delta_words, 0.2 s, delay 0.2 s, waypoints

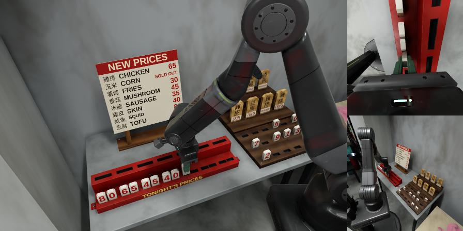R 8 647 535, 0 100 0, -33 0 94, 11. Base. Camera 685, -3 61 79, 100 5 0

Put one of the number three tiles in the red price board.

R right 1 down 6 tipaway 0 close 11 B499500500
